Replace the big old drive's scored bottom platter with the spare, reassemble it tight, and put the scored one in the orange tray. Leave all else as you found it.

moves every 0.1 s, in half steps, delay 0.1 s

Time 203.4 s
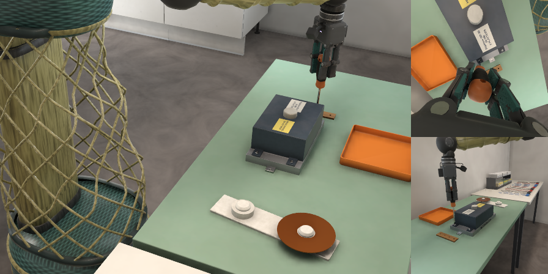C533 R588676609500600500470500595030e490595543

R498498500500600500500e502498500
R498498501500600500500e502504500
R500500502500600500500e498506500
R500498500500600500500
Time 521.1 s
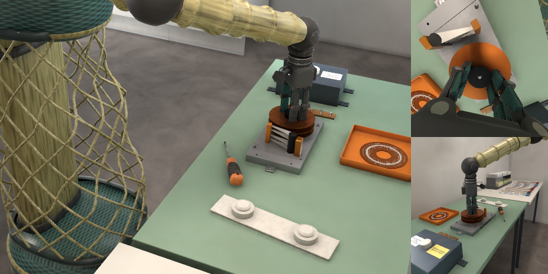C533 R567701592501600500478500597044e477598526

R496500499501602502500
R496500499502602500500e497502497
R494500500500600500500e497506497
R494500500500600502500
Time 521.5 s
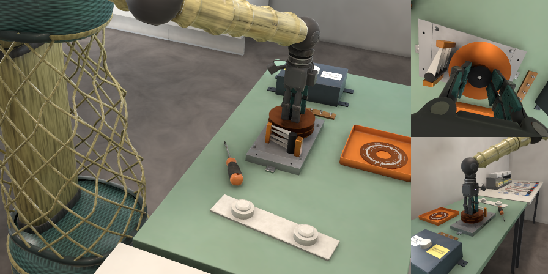C533 R568701592501600500551500586044e477598526

R496500501501602502490e500504500
R495500503501600502500
R495500503500600500500e497504497
R497500503500600500500
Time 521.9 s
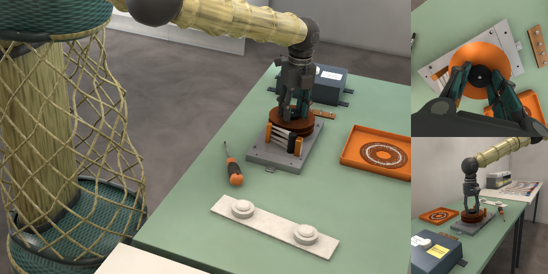C533 R567701591500600500596500528044e477598526

R497500503502600500500e497506497
R499500504502594500500
R499500504500560500500e500502500
R501500504500522500512
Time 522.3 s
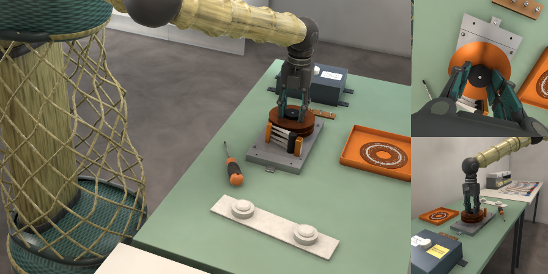C533 R567701591500600500590500456044e476598526

hold
hold
hold
R500500500500492500500
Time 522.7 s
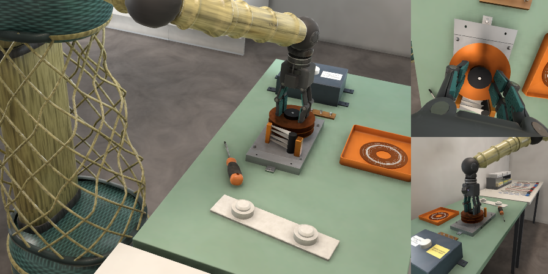C533 R567701592500600500585500447056e477599526

R500500500500456500500e500498500
R500498500500418500500e497500497
R500498502500402500500
R500500500500400500500e500500500
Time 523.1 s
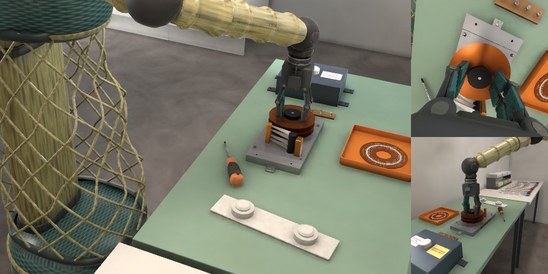C533 R567701592500600500597500477056e477599526

R500500500500400500500
R500500500500402500500e500498500
R501498502500402500500e498502500
R500500502500400500500
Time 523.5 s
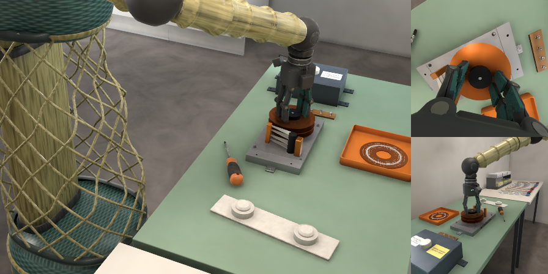C533 R567701592500600500587500550056e477598526

R500500500500400500500e500498500
R500500500498402500500e497502497
R498500500500402500500
R500498500500402500500e500498500
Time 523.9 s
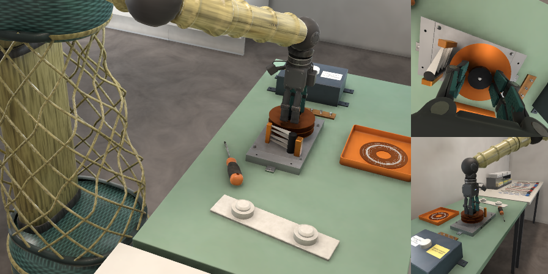C533 R567701592500600500529500596056e477599526

R500500502500402500500
R500500502500402500500e500504500
R502498500500402498500
R498502500500400500500e500502500
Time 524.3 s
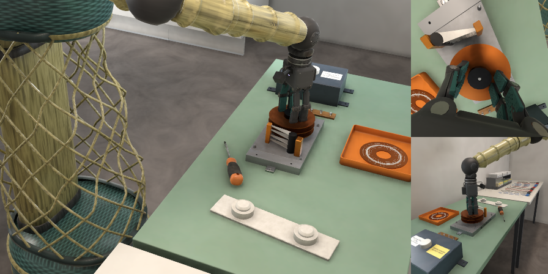C533 R567701592500600500456500590056e477598526

R500498502500396500500
R500500502500396500500e500500500
R500498500500396498500e499502498
R498502500500398500500e500502500
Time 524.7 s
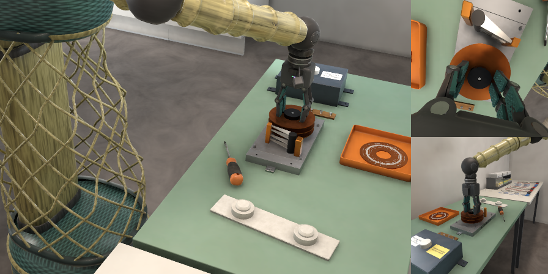C533 R567701592500600500406500533056e477598526

R500498500498398500500e501498502
R500500502498396500500e498500500
R500500502500416500500
R500500500500458500500
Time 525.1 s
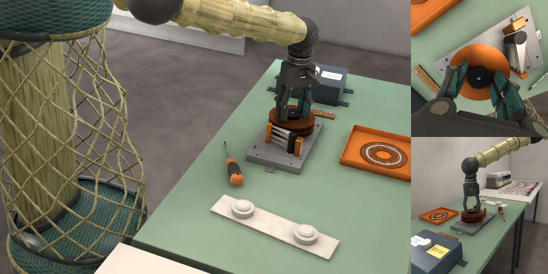C533 R567701592500600500410500456056e477598526

R502498500500488500480
R500500500
hold
hold
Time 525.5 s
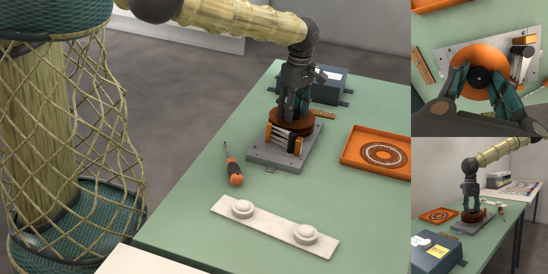C533 R567701592500600500420500440044e477597527

hold
hold
R498500500500502500490
hold
R498500500500500500500
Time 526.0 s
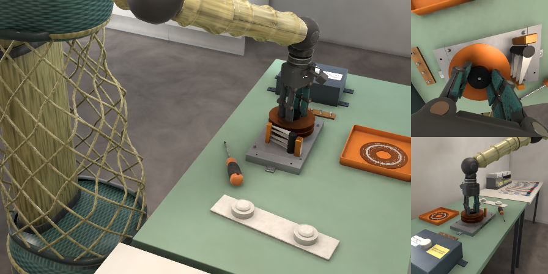C533 R567701592500600500420500440043e477597526

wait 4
R498500500500544500500e497504497
R498500500500586500500
R498500500500602500500e499502498
R498500500500604500500e499506498
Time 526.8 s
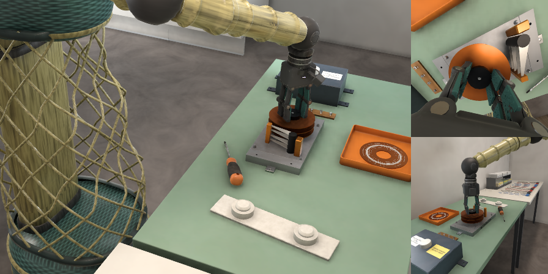C533 R567701592500600500405500468043e477597526

R498500500500602500500e497504497
R498500500500604500500
R498500500500604500500e500500500
R500500500500604500500e497506497
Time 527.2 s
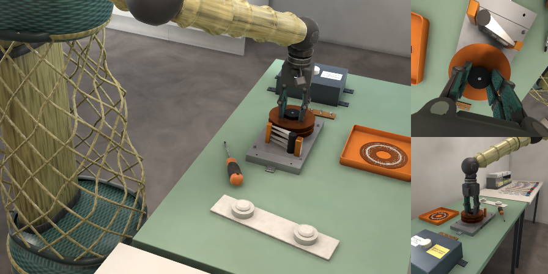C533 R567701592500600500410500543043e477597526

R500500500500604500500
R498500500500604500500e500502500
R500500500500602500500
R498500500502602500500e497504497
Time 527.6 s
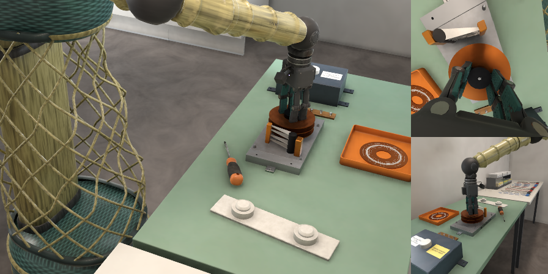C533 R567701592500600500467500594043e477598526

R498500500502598500500e497506497
R498500500500594500500e497504497
R498500500500594500500
R500500500500594500500e497502497
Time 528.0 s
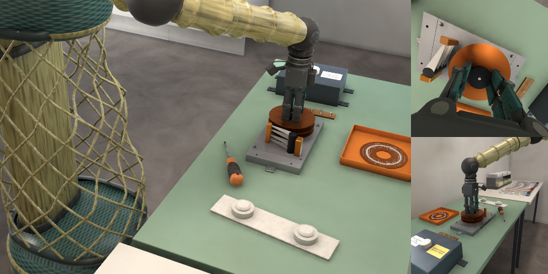C533 R567701592500600500539500592043e477598526

R498500500500594500500
R498500500500594500500e497504497
R498500500500594500500
R498500500500590500500e497502497
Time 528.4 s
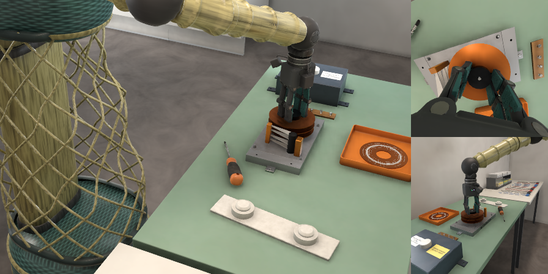C533 R567701592500600500589500547043e477599526

R499500498500558500500
R499500498500524500500
hold
hold
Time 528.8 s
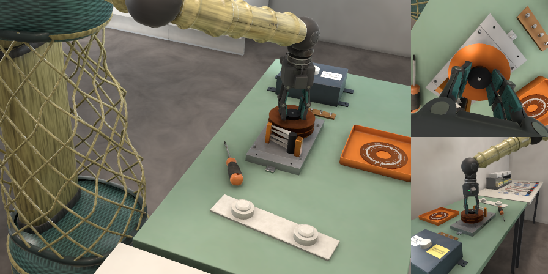C533 R567701592500600500600500507043e477599526

R500500500500500500500
hold
hold
hold
R500500500
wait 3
R500500500500500500520
hold
hold
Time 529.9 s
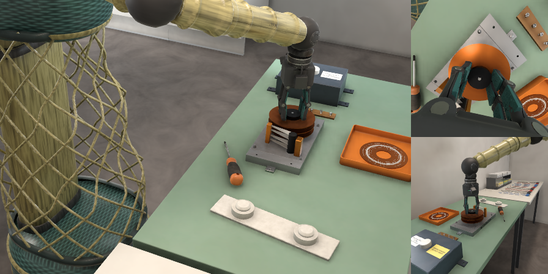C533 R567701592500600500600500507048e477599526

hold
hold
R500486502
R500466502
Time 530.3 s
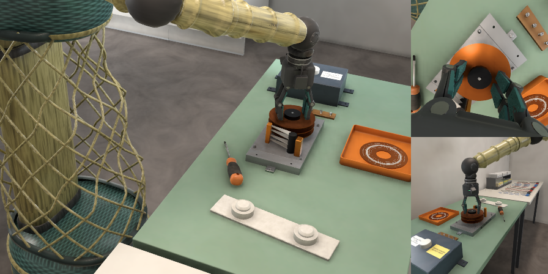C533 R567701592500600500600500507064e477599526

R507452520500474500500e507478506
R518452550501438502500e524482527
R527462573501414504500e538490545
R532474585501402502500e547498557
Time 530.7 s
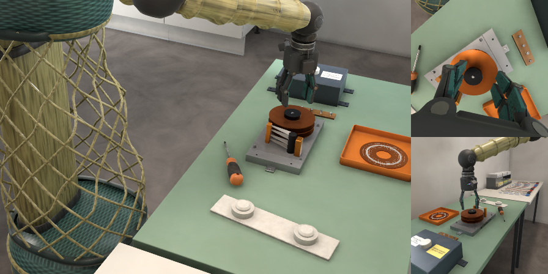C533 R570691599499600501593501536064e479594528

R533488591501398502500e548508564
R535494591502400500500e552508573
R534502595502402499500e551512577
R535508600502402499503e548518580
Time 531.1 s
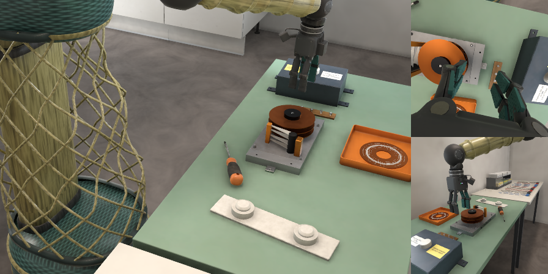C533 R577689618497600500542501591064e490595542

R534514602502402499500e545524584
R536516600503404497500e540526585
R536516600503406497500e536522587
R535514600501406496500e536520594
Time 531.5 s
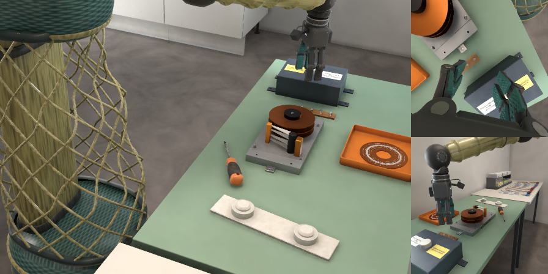C533 R585692640497600501470499596067e500600560

R532512595501410496500e531518590
R529510588501414496500e522516582
R526504568501428496500e514510566
R517504548501450496500e512508549
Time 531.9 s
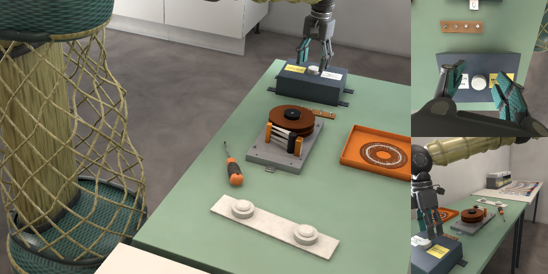C533 R592694660498600500418499557067e507604580

R508502525501472496500e505504522
R502500509
R500498500500498498500
hold
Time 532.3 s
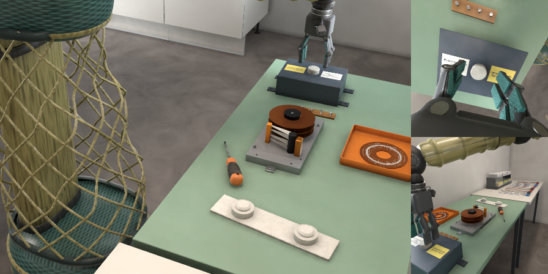C533 R594695665500600500409500541067e508605587

R500500500500500500492
R502510500500498500500
R504524499500494500497
R504532499500494500500
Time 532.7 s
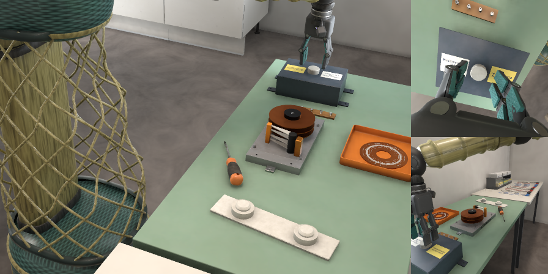C533 R594696665500600500408500539058e508605587

R502532500
R500522500e499518504
hold
hold
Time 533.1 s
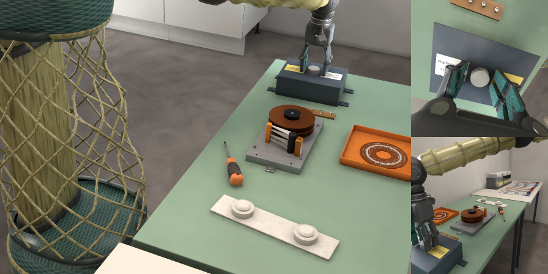C533 R595702665500600500407500538058e508609589

R500498500
R498500500498500500468
hold
hold
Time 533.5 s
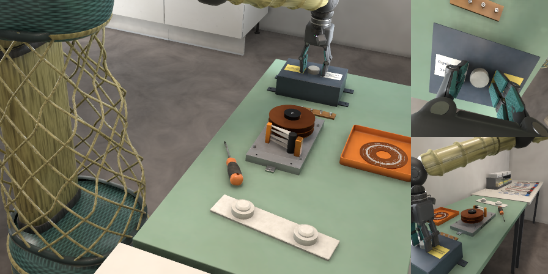C533 R595702665500600500407500538050e508609589

R500500500
hold
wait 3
R500480498500498500500
R498460493500494500500
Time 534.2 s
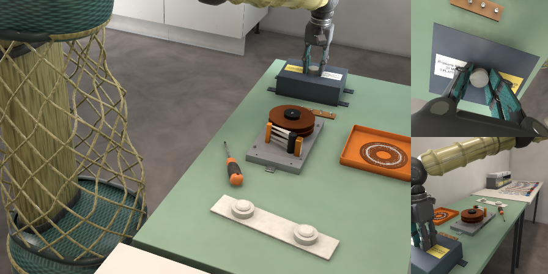C533 R595702665500600499407500537036e508609589

R487440470500482500500e493464453
R475430442500468500500e485460422
R471428418502456500500e479454406
R466438405501450502500e470454399
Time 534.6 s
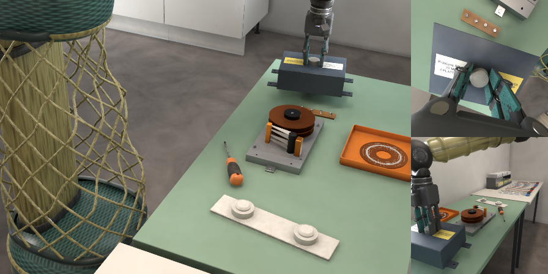C533 R591689656501600499402501520036e506602579

R464448400500446502500e461460395
R460454397500444500500e456468396
R459460395500442500500e451470399
R460466391500440500500e450474405
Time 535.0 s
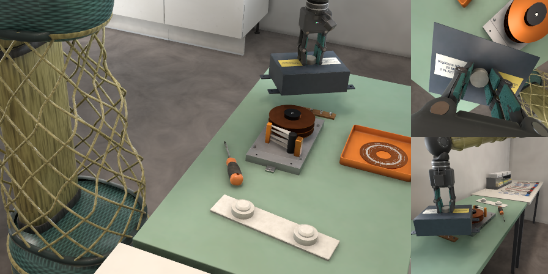C533 R583679634501600500402501479036e499594557

R460478391500440502500e447488410
R462484391500442502500e443490415
R459492393500442502500
R458498390500442500500e439496423
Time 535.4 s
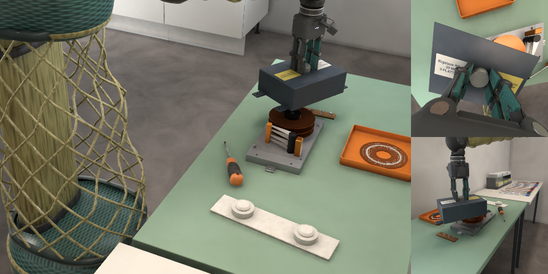C533 R574675611500600500422500438036e486590537

R460506397500446500500e438506428
R465512409500450500500e447504439
R476510432500462500500e459500459
R484506459498476500500e474504473
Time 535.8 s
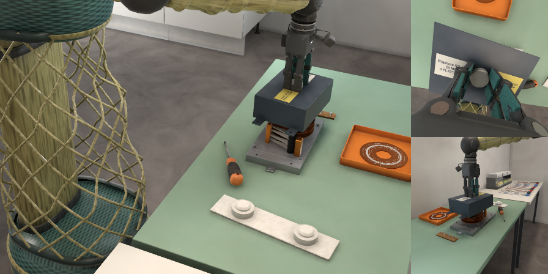C533 R566678589501600501452501412036e473590522

R490502481e491500487
R497500495
R500496500500500502500
hold
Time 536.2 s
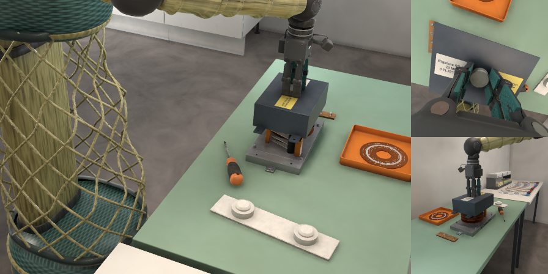C533 R564678585500600500459500409036e469590518

hold
R500510502500498498500
R501524502
R500532502
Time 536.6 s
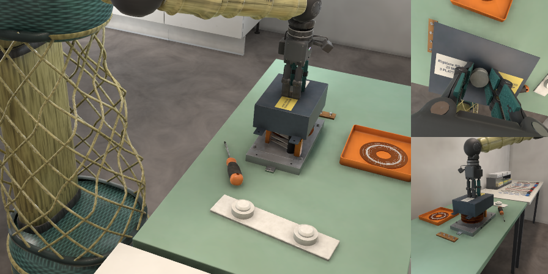C533 R564680585500600500460500408036e469590518

R501532502e501520502
R500534502e501526502
R498534500
R498530500
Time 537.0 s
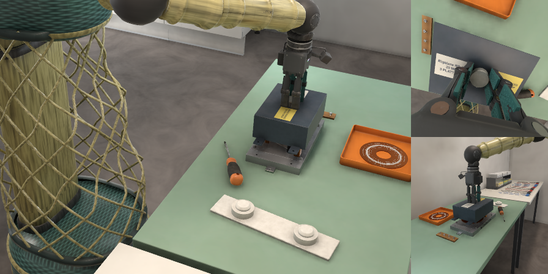C533 R565688586501600500460500408036e470595519

R500524502
R500514502
hold
hold
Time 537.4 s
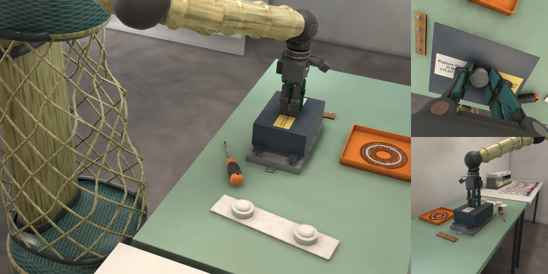C533 R564693586500600500460500408036e471597520

hold
R500496502
R499500504
R497504503500498500500
R498506501
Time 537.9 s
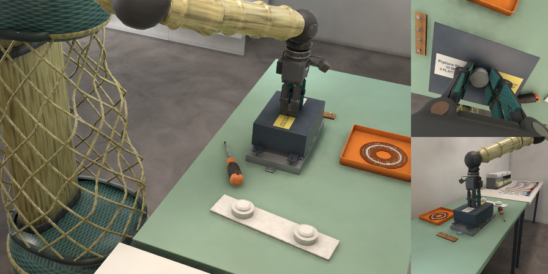C533 R564694586500600500460500408036e471597520

R500504500
R500504500
R500506502
R500506502
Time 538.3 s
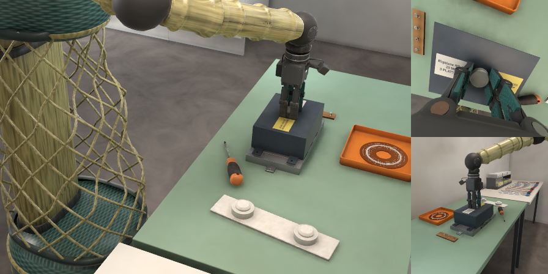C533 R564696586500600500461500408036e471598520

R500506502e500510500
hold
R500498500
hold
